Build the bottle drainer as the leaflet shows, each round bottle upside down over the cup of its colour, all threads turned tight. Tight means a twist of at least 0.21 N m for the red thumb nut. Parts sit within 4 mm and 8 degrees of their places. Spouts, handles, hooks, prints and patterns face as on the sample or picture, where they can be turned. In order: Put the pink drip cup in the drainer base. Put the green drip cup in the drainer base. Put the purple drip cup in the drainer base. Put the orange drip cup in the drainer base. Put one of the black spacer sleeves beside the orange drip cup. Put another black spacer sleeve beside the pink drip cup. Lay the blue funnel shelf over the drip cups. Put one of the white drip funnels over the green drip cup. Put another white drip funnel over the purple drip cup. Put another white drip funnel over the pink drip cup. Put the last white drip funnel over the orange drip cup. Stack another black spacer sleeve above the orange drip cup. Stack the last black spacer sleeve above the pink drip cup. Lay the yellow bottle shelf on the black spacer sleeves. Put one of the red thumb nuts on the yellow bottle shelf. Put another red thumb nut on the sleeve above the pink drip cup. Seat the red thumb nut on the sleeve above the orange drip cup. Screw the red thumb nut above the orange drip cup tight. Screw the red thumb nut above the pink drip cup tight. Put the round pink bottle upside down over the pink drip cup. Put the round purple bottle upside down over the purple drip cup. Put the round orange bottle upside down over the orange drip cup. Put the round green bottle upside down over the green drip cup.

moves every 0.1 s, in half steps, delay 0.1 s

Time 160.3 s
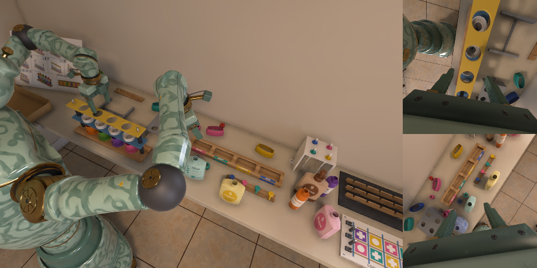C548 R509645384538591514535500406063e492603304 L406669431499600500542500591070e341614462

B503491500
B505486500
B506481500
B507476500
B509471499
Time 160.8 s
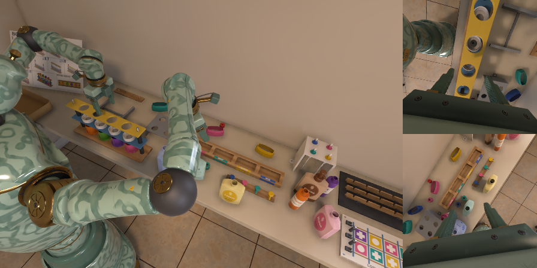C548 R516645381539591514535500406063e498603301 L413669428500600500542500591070e347614460

B511468499
B512464500
B513459500
B514455499
B515452499
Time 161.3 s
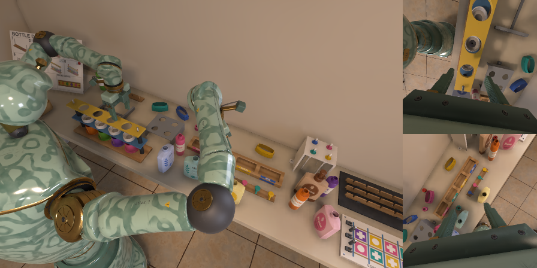C548 R535645373539591514535500406063e516603294 L432669421500600500543500590070e365614452

B516449500
B518445500
B519442499
B519440499
B520437499
